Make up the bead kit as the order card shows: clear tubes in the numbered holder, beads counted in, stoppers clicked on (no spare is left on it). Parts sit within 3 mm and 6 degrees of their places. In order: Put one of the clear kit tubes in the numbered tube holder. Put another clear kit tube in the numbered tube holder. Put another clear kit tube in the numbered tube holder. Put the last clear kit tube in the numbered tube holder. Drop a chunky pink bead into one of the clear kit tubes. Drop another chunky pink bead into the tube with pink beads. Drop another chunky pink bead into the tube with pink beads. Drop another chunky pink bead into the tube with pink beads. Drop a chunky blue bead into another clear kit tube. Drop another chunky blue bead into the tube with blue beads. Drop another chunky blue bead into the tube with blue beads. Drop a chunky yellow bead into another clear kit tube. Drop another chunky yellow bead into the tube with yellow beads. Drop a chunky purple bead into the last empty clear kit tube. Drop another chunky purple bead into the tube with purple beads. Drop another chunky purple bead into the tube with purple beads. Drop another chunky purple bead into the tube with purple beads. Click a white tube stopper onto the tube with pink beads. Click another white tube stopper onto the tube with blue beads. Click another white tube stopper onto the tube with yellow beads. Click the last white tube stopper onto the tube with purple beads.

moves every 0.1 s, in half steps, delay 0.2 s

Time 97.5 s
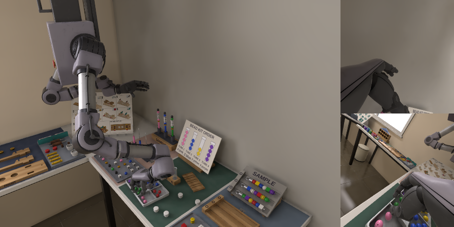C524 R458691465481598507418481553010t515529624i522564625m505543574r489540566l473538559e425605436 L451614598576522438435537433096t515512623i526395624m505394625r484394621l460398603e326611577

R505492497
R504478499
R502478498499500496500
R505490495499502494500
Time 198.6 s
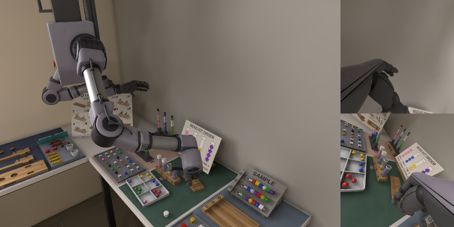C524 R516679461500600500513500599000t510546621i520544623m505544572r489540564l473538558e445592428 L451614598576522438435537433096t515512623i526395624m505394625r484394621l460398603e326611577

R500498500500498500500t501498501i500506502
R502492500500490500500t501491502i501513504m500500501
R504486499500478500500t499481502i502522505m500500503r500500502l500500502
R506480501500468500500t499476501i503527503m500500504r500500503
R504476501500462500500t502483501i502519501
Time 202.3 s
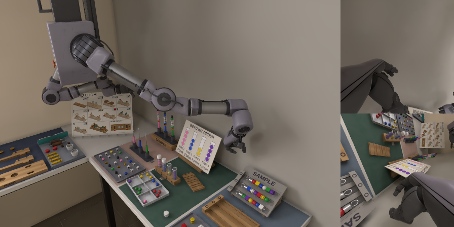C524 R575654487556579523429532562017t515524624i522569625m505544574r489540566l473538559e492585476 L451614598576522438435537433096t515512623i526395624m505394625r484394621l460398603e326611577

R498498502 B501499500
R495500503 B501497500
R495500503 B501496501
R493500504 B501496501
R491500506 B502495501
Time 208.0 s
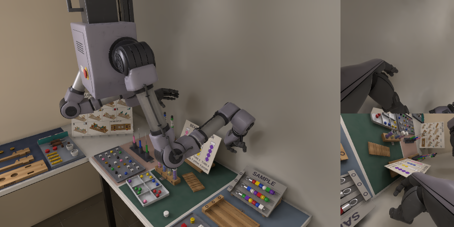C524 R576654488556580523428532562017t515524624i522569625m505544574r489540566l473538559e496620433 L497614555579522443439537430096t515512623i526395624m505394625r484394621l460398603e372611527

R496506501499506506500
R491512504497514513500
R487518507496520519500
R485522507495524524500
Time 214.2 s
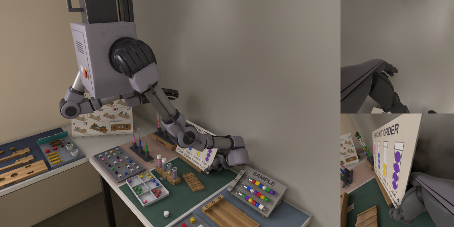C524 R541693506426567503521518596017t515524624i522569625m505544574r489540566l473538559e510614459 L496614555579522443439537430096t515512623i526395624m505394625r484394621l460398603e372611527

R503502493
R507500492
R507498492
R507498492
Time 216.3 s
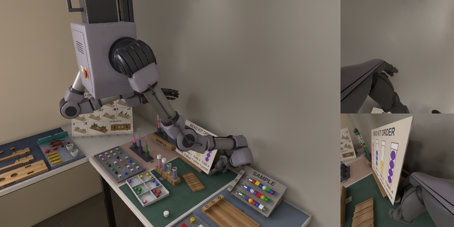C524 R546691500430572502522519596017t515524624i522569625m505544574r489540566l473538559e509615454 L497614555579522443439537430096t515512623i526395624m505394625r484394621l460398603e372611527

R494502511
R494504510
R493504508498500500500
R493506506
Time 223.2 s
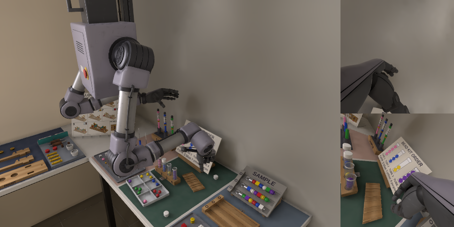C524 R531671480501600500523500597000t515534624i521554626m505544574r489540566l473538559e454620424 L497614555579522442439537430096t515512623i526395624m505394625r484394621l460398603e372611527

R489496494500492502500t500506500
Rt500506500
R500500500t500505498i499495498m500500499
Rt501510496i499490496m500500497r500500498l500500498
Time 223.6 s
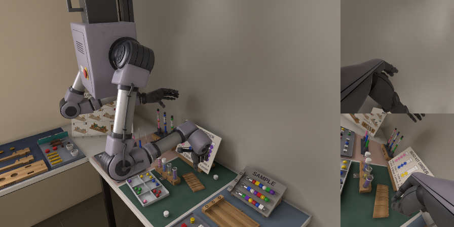C524 R525668477501600500509500600000t515538625i521551626m505544574r489540566l473538559e453617416 L497614555579522442439537430096t515512623i526395624m505394625r484394621l460398603e372611527

Rt500504498i499495498r500500497
R505504503500504500500t501503499i500497499l500500498
R519510510500512500500t501496500i500504501m500499500r500500499l500499500
R535518521500522500500t501488500i501514501m500500502r500500502l500500502
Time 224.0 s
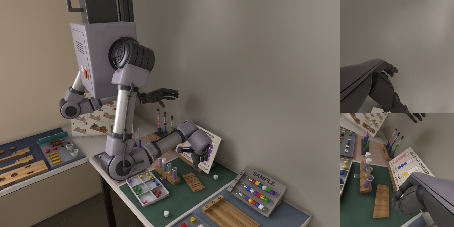C524 R525668477500600500509500600000t514541624i521550625m505544572r489540564l473538558e454617416 L497614555579522443439537430096t515512623i526395624m505394625r484394621l460398603e372611527

R550524530500530500500t501485500i502518500m500500503r500500503
R559530536500536500500t500487500l500500502
R561530538500538500500
R563532537500540498500
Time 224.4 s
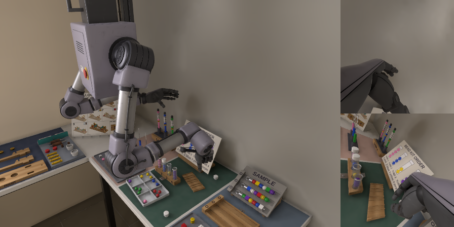C524 R532672481500600500524500597006t515531624i522560626m505543573r489540565l473538559e455620424 L497614555579522443439537430096t515512623i526395624m505394625r484394621l460398603e372611527

R563532537500540498500
R557536535500536498500
R547544529500530498500
R533548519500520498500
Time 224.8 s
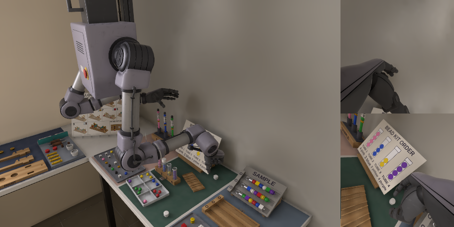C524 R545679489499600500551500586017t515524624i522568626m505543574r489540566l473538559e460623438 L497614555579522443439537430096t515512623i526395624m505394625r484394621l460398603e372611527

R516540509500510498500
R505526503
R500512498
hold
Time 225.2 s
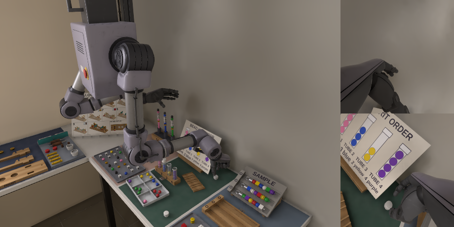C524 R553688494500600500563500577017t515524624i522569626m505543574r489540566l473538559e465624446 L497614555579522443439537430096t515512623i526395624m505394625r484394621l460398603e372611527

hold
hold
R500508500
R500516500
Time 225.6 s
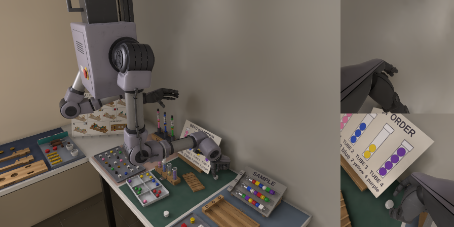C524 R553689493500600500564500577017t515524624i522569626m505543574r489540566l473538559e465624446 L497614555579522443439537430096t515512623i526395624m505394625r484394621l460398603e372611527

R500522502
R500522502
R500520502
R500514500
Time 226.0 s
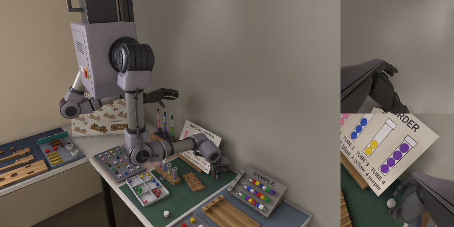C524 R553693494500600500564500577017t515524624i522569626m505543574r489540566l473538559e466624446 L497614555579522443439537430096t515512623i526395624m505394625r484394621l460398603e372611527

hold
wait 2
Rt500504500i500496500
Rt500505500i499495500
Ri499495500
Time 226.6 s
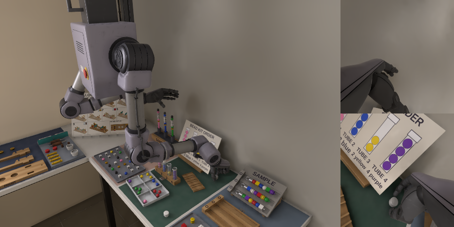C524 R553695494500600500564500577017t515524624i522569626m505543574r489540566l473538559e466624447 L497614555579522443439537430096t515512623i526395624m505394625r484394621l460398603e372611527

Rt500504500i499495500
Rt500504500i499495500
Ri500496500
Rt501503499i500495498m500500499
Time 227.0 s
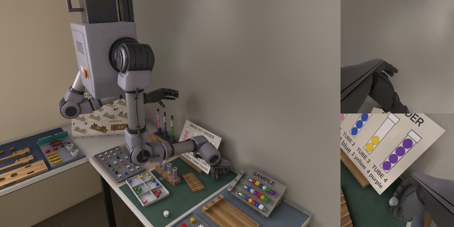C524 R553695494500600500564500577010t515529624i522563626m505543574r489540566l473538559e466624447 L497614555579522443439537430096t515512623i526395624m505394625r484394621l460398603e372611527

Rt501509497i499490496m500500497r500500497l500500498
Rt502514495i499486494
Ri499487495m500500497r500500497l500500497
R500490500t502514496m500500497r500500497
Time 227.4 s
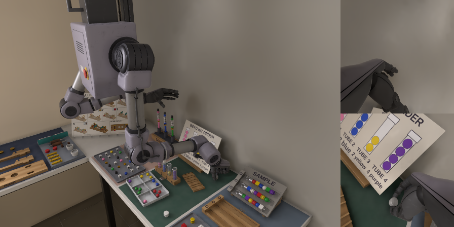C524 R553695494500600500564500577008t515529624i522561625m505543573r489540566l473538559e466624447 L497614555579522443439537430096t515512623i526395624m505394625r484394621l460398603e372611527

R500474500m500500497r500500497l500500498
R495452497500498500500m500500497l500500498
R483434489500490500500m500500497r500500497l500500498
R462428478500476500500
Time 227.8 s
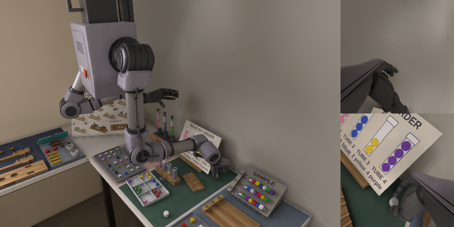C524 R553693494500600500564500577007t514530624i522560625m505544569r489540561l473538556e466624446 L497614555579522443439537430096t515512623i526395624m505394625r484394621l460398603e372611527

R439440462500462502500t504514497m500500497r500501497l500501498
R424452453500454502500
R417456449500450502500
R425462455500454502500i499487495m500501498r500501499l500501498
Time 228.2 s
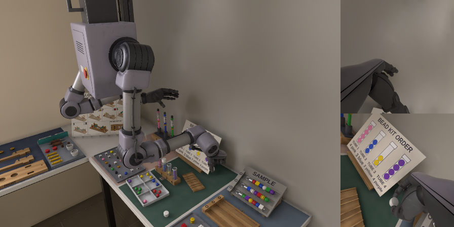C524 R545679489501600500551500586007t514530624i522560625m505544566r488541558l473538554e460623439 L497614555579522442439537430096t515512623i526395624m505394625r484394621l460398603e372611527

R435466463500458502500
R453476471500468502500
R469484480500480502500
R483492489500490502500
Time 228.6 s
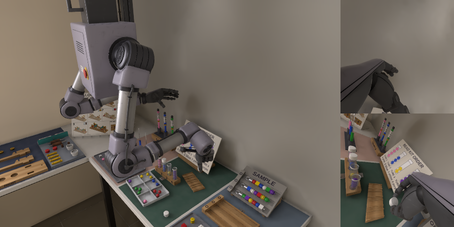C524 R529670479501600500520500598007t514530624i522561625m505544564r488542557l472539552e454619422 L496614555579522442439537430096t515512623i526395624m505394625r484394621l460398603e372611527

hold
R498500500500498500500
hold
hold
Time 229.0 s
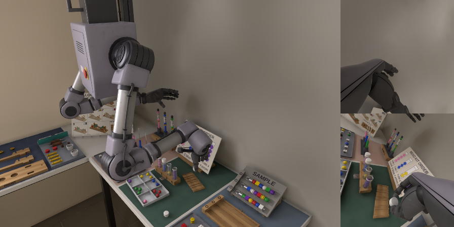C524 R525668477500600500510500600007t514530624i522561625m505545563r488542556l472539551e454617416 L497614555579522442439537430096t515512623i526395624m505394625r484394621l460398603e372611527

B498504500
B494514500
B487528500
B481540500
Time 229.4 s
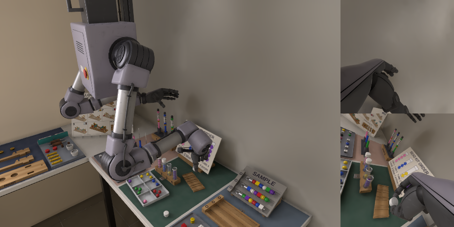C524 R525668477500600500509500600007t514530624i522561625m505545563r488542556l472539551e453617416 L497614555579522443439537430096t515512623i526395624m505394625r484394621l460398603e372611528

B477549501
B477550501
B479547500
B482540500
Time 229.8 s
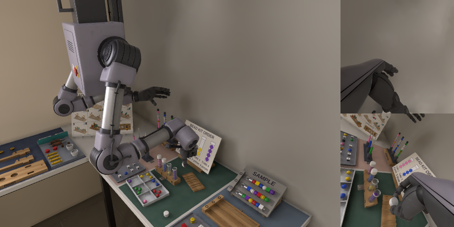C524 R510668487500600500509500600007t514530624i522561625m505545563r488542556l472539551e440617426 L482614565579522443439537430096t515512623i526395624m505394625r484394621l460398603e358611537

B487528500
B494513500
hold
hold
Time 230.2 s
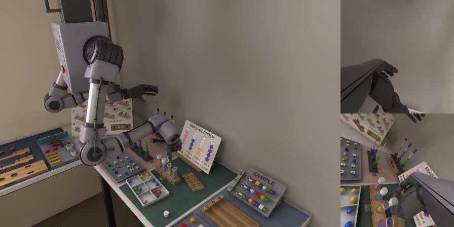C524 R494668499500600500509500600007t514530624i522561625m505545563r488542556l472539551e424617437 L466614577579522443439537430096t515512623i526395624m505394625r484394621l460398603e342611549

hold
hold
hold
hold
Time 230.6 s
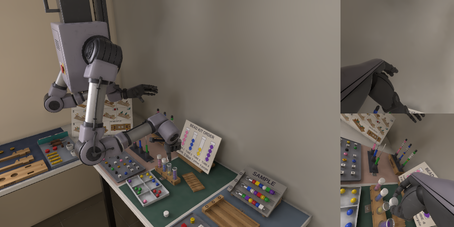C524 R495668498500600500509500600007t514530624i522561625m505545563r488542556l472539551e424617438 L466614577579522443439537430096t515512623i526395624m505394625r484394621l460398603e342611549

R500512500
R500524498
R500526498
R500520498
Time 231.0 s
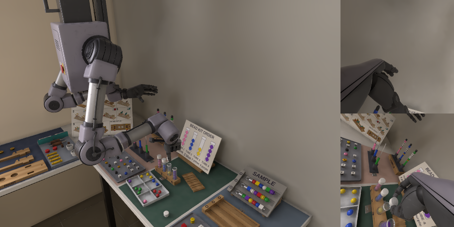C524 R495669498500600500509500600007t514530624i522561625m505545563r488542556l472539551e424617438 L466614577579522443439537430096t515512623i526395624m505394625r484394621l460398603e342611549

R500510500t504514496i499487496r500501499l500501499
hold
hold
hold
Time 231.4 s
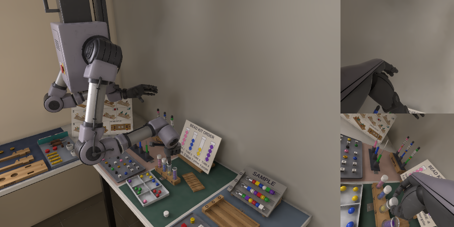C524 R495673498500600500509500600007t514530624i522561625m505545563r488542556l472539551e423618438 L466614577579522443439537430096t515512623i526395624m505394625r484394621l460398603e342611549

hold
R500504500
R500508500
R500510500
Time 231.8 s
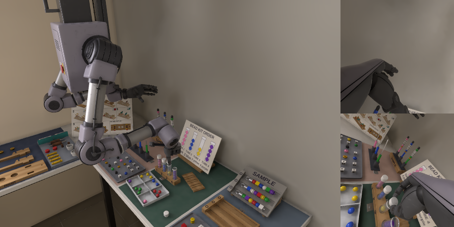C524 R495673498500600500509500600008t515530624i522561626m505545563r488543556l472540550e423618439 L466614577579522443439537430096t515512623i526395624m505394625r484394621l460398603e342611549

R500510500
hold
hold
hold
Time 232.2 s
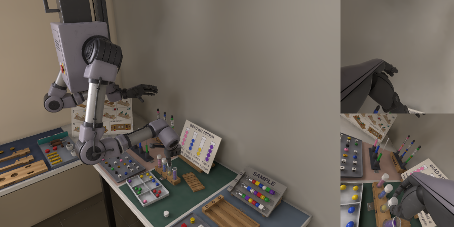C524 R495675498500600500509500600008t515530624i522561626m505545563r488543556l472540550e423618439 L466614577579522443439537430096t515512623i526395624m505394625r484394621l460398603e342611549

Rt503517495i499484494l500500501
Rt504528488i498473487r500500501
R500502500t505535483i497466481
R500506498t506535483
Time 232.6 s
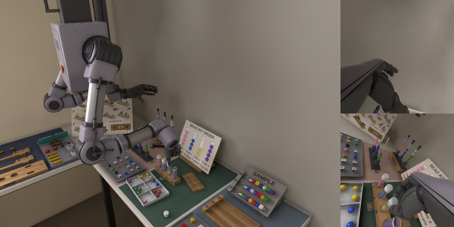C524 R495675498500600500509500600007t515531624i522561626m505545563r488543556l472540551e423618439 L466614577579522443439537430096t515512623i526395624m505394625r484394621l460398603e342611549

R500508498t508535483i497464479
R500510498t510534484r500500499
R498514498
R495518497
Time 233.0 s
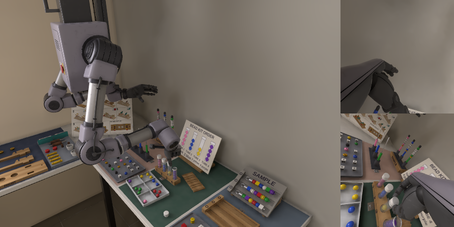C524 R495676498500600500509500600004t511533623i522561626m505545563r488543556l472540551e423618439 L466614577579522443439537430096t515512623i526395624m505394625r484394621l460398603e342611549

R495522495
R493526495t508534484l500500499
R493528495
R498498500
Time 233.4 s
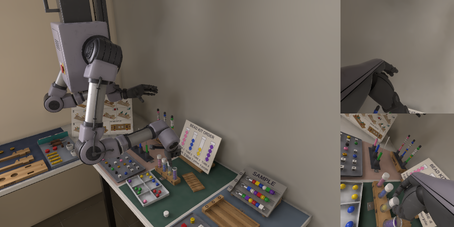C524 R495676498501600501509499600004t510533623i522560625m505545563r488543555l472540551e423618439 L466614577579522443439537430096t515512623i526395624m505394625r484394621l460398603e342611549

R500496498
hold
hold
hold
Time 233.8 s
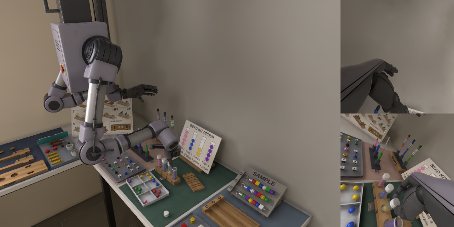C524 R494676498500600500509500600003t505533623i521558624m505545563r488543555l472540550e423618439 L466614577579522443439537430096t515512623i526395624m505394625r484394621l460398603e342611549

Rt514534484i497468481
Rt508518495i499483493
Rt500501500i500500501
Rt500499500i500501500
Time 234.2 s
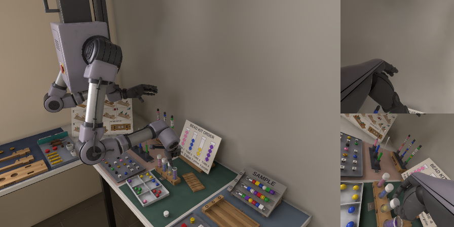C524 R495676498500600500509500600003t505533623i521558624m505545563r488543555l472540550e423618439 L466614577579522443439537430096t515512623i526395624m505394625r484394621l460398603e342611549

hold
Rt500500499i500500499
Rt501500500i500501500
Rt501496500i500504500m500500501r500500501
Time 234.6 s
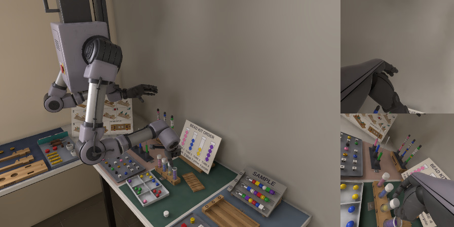C524 R495676498500600500509500600007t504530623i522560625m505545563r488543555l472540550e423618439 L466614577579522443439537430096t515512623i526395624m505394625r484394621l460398603e342611549

Rt506492501i501509501m500499505r500498505l500499504
Rt508493501i501509500m500498507r500499505l501498506
Rt508497501i501505500m500499507r500499505l501498506
Ri500501500m500500506r500499505l500499505
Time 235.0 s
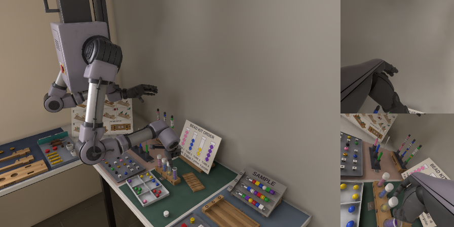C524 R495676498500600500509500600015t508525623i522566625m505544566r488542558l472539552e423618439 L466614577579522443439537430096t515512623i526395624m505394625r484394621l460398603e342611549

Rr500499505
R499490494t501501500r500499504l500500502
R497470486m500500501
R493470460
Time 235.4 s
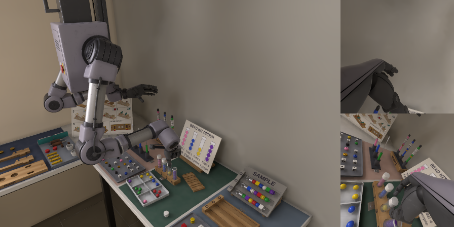C524 R495676498500600500509500600017t514524624i522569625m505543573r489541564l473538558e423618439 L466614577579522443439537430096t515512623i526395624m505394625r484394621l460398603e342611549

R486492425m500500501l500500501
R483512395
R488520382500502500500
R493522377
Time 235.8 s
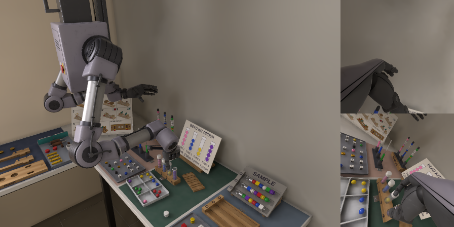C524 R493672486500600500509500600017t514524624i522569625m505543574r489540566l473538559e425611424 L466614577579522443439537430096t515512623i526395624m505394625r484394621l460398603e342611549

R497524376500504500500
R499526373
R499526375500502500500
R501530391500502500500
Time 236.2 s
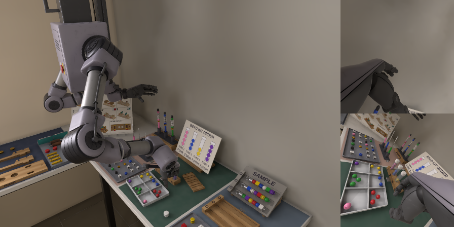C524 R491677460500600500511500599017t514524624i522569625m505543574r489540566l473538560e438586395 L466614577579522442439537430096t515512623i526395624m505394625r484394621l460398603e342611549

R501540420500504500500
R498544453
R496538480
R499524496
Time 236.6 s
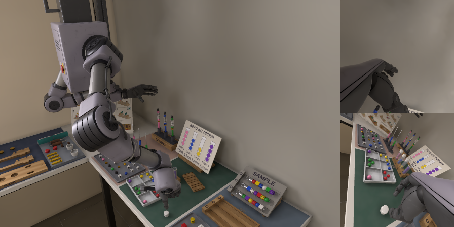C524 R492685439500600500513500599017t514524624i522569625m505543574r489540566l473538560e451570388 L466614577579522443439537430096t515512623i526395624m505394625r484394621l460398603e342611549

hold
R500502500
hold
hold
